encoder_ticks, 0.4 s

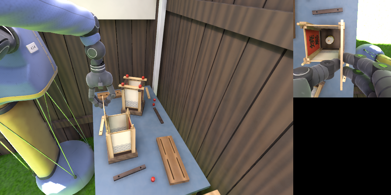R joints 138 57 -136 139 -72 13 -18, 501 -349 1159, -1 -3 -100, -100 -4 2, 0, tips 0 -13 176, 15 8 176, -15 10 178. Torso joints 820. Base. Camera 574 -945 1626, 19 78 -60, 98 -21 5
3620,2698,502,3635,1230,2201,1838,0,0,-13,176,15,8,176,-15,10,178,820,0,0,2048

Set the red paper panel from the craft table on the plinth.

3520,2710,520,3632,1239,2115,1837,0,0,-4,173,15,-2,171,-15,1,174,821,0,0,2048
